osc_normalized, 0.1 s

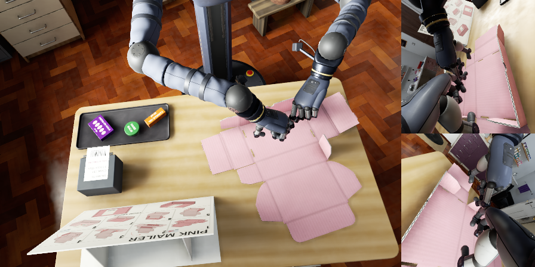R 646 -33 78, 21 -4 -98, 22 98 0, 28, tips 16 17 107, 16 76 108, 6 44 74, -10 40 66, -21 39 59. L 619 82 99, 23 12 -97, -47 88 0, 29, tips 16 -16 107, 16 -77 108, 6 -43 74, -10 -40 66, -21 -39 59. Camera 1003 -280 943, -45 4 -89, 28 95 -10

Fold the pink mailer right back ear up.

[0.074, -0.117, -0.017, 0.007, -0.070, -0.035, 0.38, 0.000, 0.000, 0.000, 0.000, 0.000, 0.000, 0.000, 0.000, 0.000, 0.000, 0.000, 0.000, 0.000, 0.000, 0.000, -0.002, -0.081, -0.105, 0.000, 0.000, 0.000, 0.38, 0.000, 0.000, 0.000, 0.000, 0.000, 0.000, 0.000, 0.000, 0.000, 0.000, 0.000, 0.000, 0.000, 0.000, 0.000]
